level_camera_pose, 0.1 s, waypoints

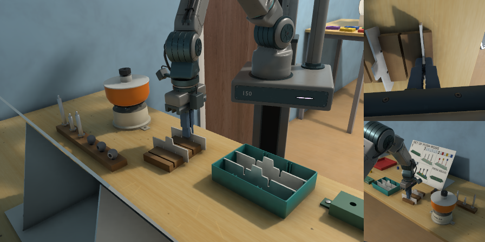R -3 365 707, 0 100 0, 64 0 76, 2. Camera 410, -2 43 90, 100 5 0
R499591427500600500564500576002

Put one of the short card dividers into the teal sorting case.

R499585427500600500565500576000
